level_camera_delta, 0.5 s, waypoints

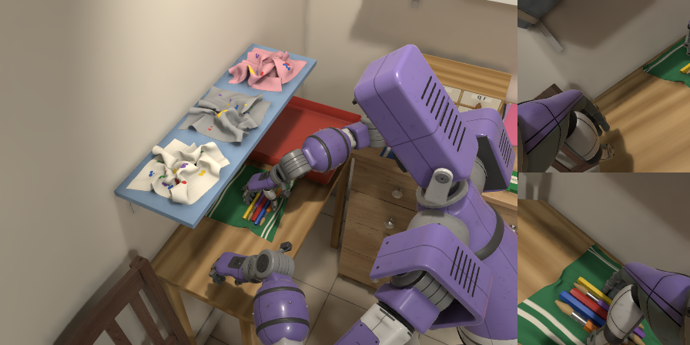R -41 1149 929, 0 100 -1, -93 1 36, 67, tips 15 6 125, 21 89 126, 4 87 125, -13 87 122. L -118 1105 648, -16 98 8, 88 17 -45, 22, tips 15 -28 124, 21 -65 126, 4 -65 125, -12 -66 122. Base. Camera 1168, -3 73 68, 100 4 0

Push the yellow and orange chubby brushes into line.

R496500501500500500497t500501500i501497500m500497500r500495500 L500500500500500500501t500500500i500500500m500500500r500500500 B500500500
